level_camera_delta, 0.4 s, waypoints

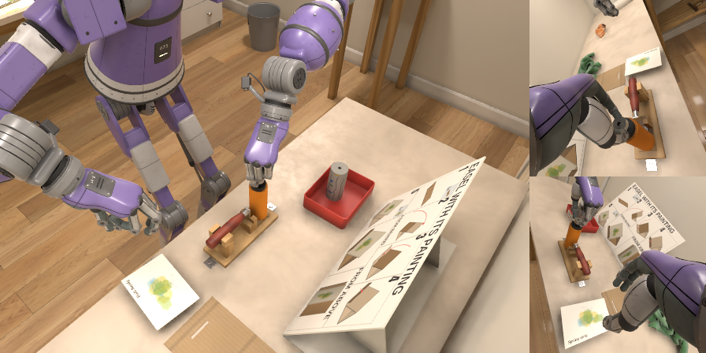R -221 581 418, 0 100 0, 100 0 1, 51, tips 15 14 124, 24 80 125, 7 80 125, -10 40 66. L -1 655 601, 1 100 0, 35 0 94, 10, tips 15 -29 124, 15 -63 125, 6 -45 63, -11 -43 56. Base. Camera 803, 1 74 68, 100 -2 0

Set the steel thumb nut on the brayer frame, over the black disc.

R500500500500500500499t500500500r500500499 L501501499500570500490t500488497i501513497m500501501r500500500 B500500500
